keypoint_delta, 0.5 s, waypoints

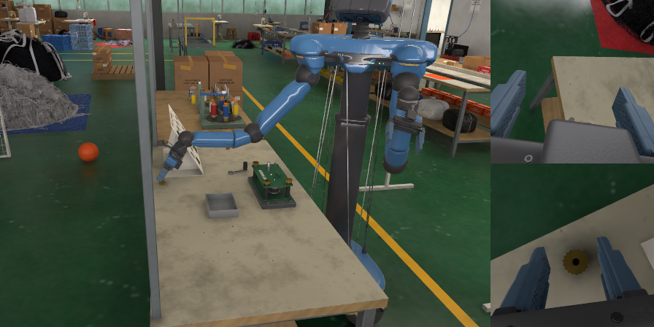R -370 776 1757, -55 84 4, 7 0 100, 50. L 541 432 1295, -27 54 -80, -96 -25 15, 94. Base. Camera 1621, 1 37 93, 100 -3 0

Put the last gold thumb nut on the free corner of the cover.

R499525499501499506500499494 L500500500 B500500500
